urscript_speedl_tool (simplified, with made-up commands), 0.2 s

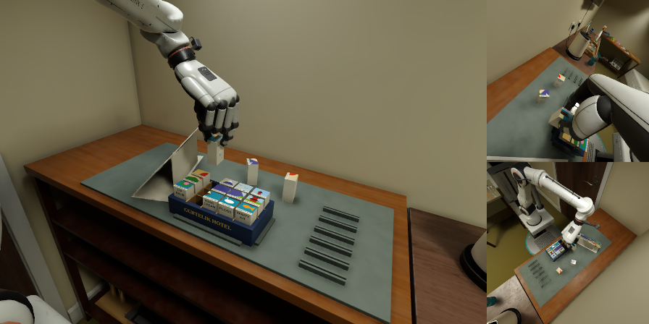R -59 264 644, -2 100 9, 90 5 -44, 12, tips 21 43 176, 22 89 178, 9 64 89, -15 61 80, -31 60 72. Base. Camera 436, 2 46 89, 100 -5 0

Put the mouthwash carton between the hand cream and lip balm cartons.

speedl(in_tool([-0.100, 0.024, -0.007, -0.03, 0.08, 1.21]), a=5)
rq_move(255)
set_thumb([0.000, 0.000, 0.000])
set_index([0.000, 0.000, 0.000])
set_middle([0.000, 0.000, 0.000])
set_ring([0.000, 0.000, 0.000])
set_little([0.000, 0.000, 0.000])
set_base([0.000, 0.000, 0.00])
